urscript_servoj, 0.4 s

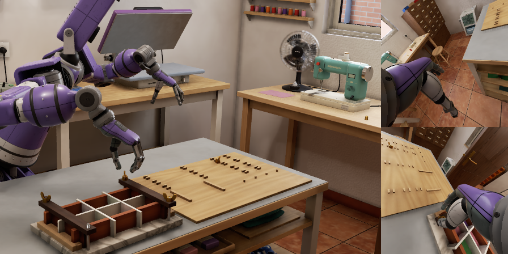R joints 135 114 -91 117 84 -66 11, 370 -499 115, 0 0 -100, 99 -12 0, 26, tips 14 25 124, 21 66 125, 4 68 126, -12 70 122. L joints 58 70 -8 131 63 -89 41, 455 302 121, 0 0 -100, -100 0 0, 96, tips 15 12 123, 21 -106 124, 4 -106 125, -13 -107 122. Torso joints 360. Base. Camera 525 -1984 654, 2 96 -27, 100 0 4
servoj([2.3544, 1.9882, -1.5949, 2.0470, 1.4579, -1.1456, 0.1898]) # right
rq_move(185) # right
set_thumb([0.014, 0.025, 0.124]) # right
set_index([0.021, 0.066, 0.125]) # right
set_middle([0.004, 0.068, 0.126]) # right
set_ring([-0.012, 0.070, 0.122]) # right
servoj([1.0200, 1.2278, -0.1452, 2.2858, 1.1046, -1.5610, 0.7139]) # left
rq_move(0) # left
set_thumb([0.015, 0.012, 0.123]) # left
set_index([0.021, -0.106, 0.124]) # left
set_middle([0.004, -0.106, 0.125]) # left
set_ring([-0.013, -0.107, 0.122]) # left
set_torso([0.360])
set_base([0.000, 0.000, 0.0000])

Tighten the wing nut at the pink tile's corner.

servoj([2.3515, 1.9816, -1.5862, 2.0449, 1.4590, -1.1594, 0.1930]) # right
rq_move(184) # right
set_index([0.021, 0.067, 0.125]) # right
set_ring([-0.012, 0.069, 0.121]) # right
set_base([0.000, 0.000, -0.0001])
